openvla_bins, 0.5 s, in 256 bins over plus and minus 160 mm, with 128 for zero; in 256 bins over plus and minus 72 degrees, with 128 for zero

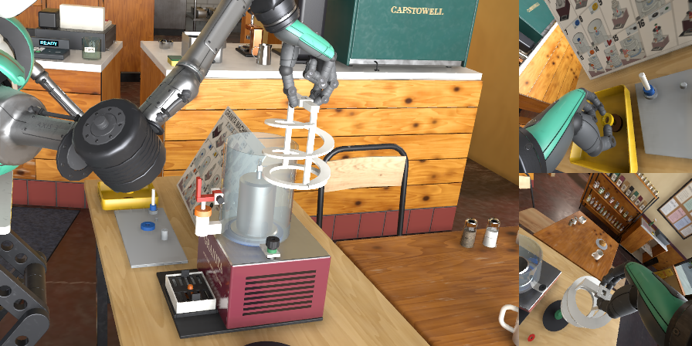R 71 -121 1060, -8 93 35, 94 -4 33, 18, tips 15 32 124, 24 65 125, 6 65 125, -10 43 56, -22 41 51. L -381 55 1882, -9 93 35, -72 18 -67, 11, tips 18 -28 107, 18 -63 108, 6 -44 65, -10 -42 58, -22 -41 52. Base. Camera 790, 8 -93 -36

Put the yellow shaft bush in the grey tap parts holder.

128 128 128 128 128 128 10 128 128 128 128 128 128 128 128 128 128 128 128 128 128 128 153 95 76 128 128 128 0 128 128 128 128 128 128 128 128 128 128 128 128 128 128 128 128 128 128
